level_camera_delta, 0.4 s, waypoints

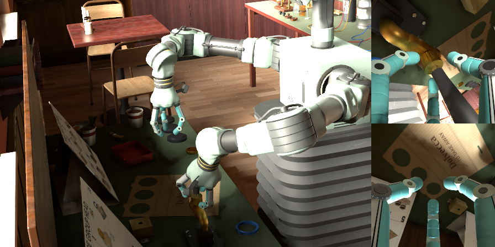R -107 726 1750, 0 100 0, 25 0 -97, 36, tips 0 -26 146, 23 13 147, -23 13 147. L -23 817 1476, -23 87 44, -97 -25 -3, 46, tips 0 31 146, 27 -15 147, -27 -15 147. Base. Camera 952, -3 37 93, 100 7 0

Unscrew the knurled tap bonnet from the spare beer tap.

R500501500500500500501t500500500i500500500m500500500 L498500500500566500501t500501500i500500500m500500500 B501500500
